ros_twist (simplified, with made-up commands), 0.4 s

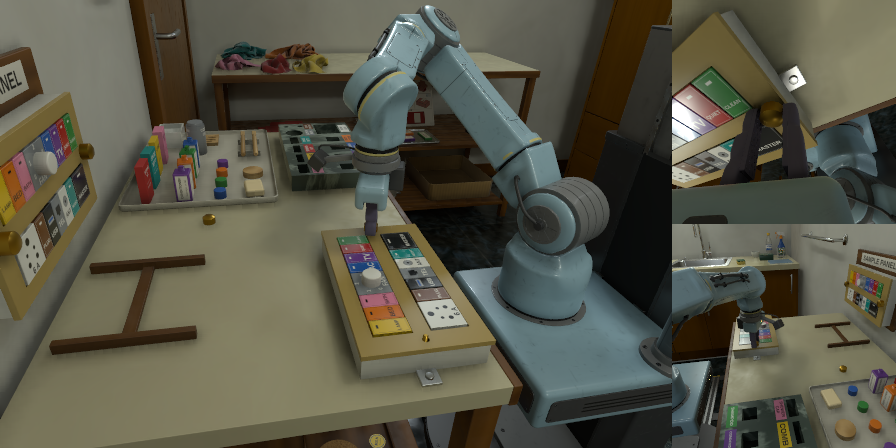R 396 -1 53, 0 -1 -100, -33 -94 1, 21. Camera 576 600 388, -17 -86 -48, -98 19 2

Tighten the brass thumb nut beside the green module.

twist: {linear: {x: -0.011, y: 0.011, z: 0.000}, angular: {x: 0.00, y: -0.02, z: -1.57}}
gripper: {position: 0.016}
